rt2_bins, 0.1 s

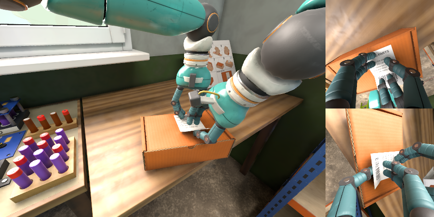R 458 -88 94, 44 30 -85, 86 12 49, 15, tips 0 -17 145, 12 15 146, -12 15 146. L 524 -80 90, -3 2 -100, -28 -96 -1, 18, tips 0 18 146, 12 -17 146, -12 -17 147. Base. Head 0 31. Camera 196 0 307, 86 0 -51, 0 -100 0

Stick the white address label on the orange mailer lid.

0 128 128 128 128 128 128 219 128 128 128 128 128 128 128 128 128 128 128 128 128 128 128 214 128 129 128 128 128 128 128 128 128 128 128 128 128 128
